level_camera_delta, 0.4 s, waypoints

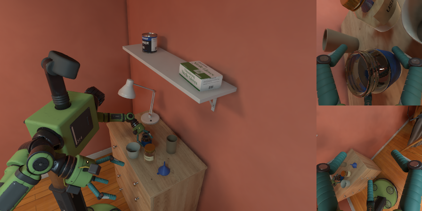R -126 554 396, 79 60 15, 18 1 -98, 102. L -47 1011 1066, 65 58 -49, -75 40 -53, 102. Camera 1071, 1 55 84, 100 -2 0

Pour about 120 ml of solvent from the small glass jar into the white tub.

R500500500500500500501 L500499500500500500449
